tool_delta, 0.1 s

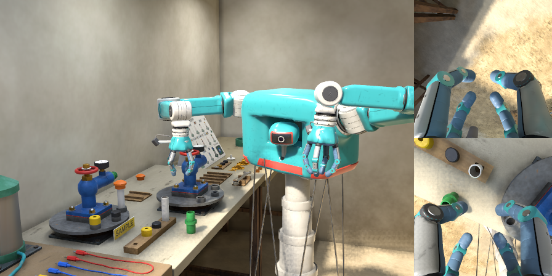R -101 412 1548, -2 100 -2, 63 3 78, 52, tips 0 -35 123, 31 0 123, 0 30 123, -30 0 123. L 304 329 1205, -10 99 -9, 52 13 84, 31, tips 0 22 123, 22 0 123, 0 -23 123, -23 0 123. Base. Camera 605, 0 19 98, 100 2 0

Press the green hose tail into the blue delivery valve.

R464479525499499498494t500501500i500500499m500501500r500500501 L500500500500500500501t500500500i500500499m500500500r500500500 B500500500
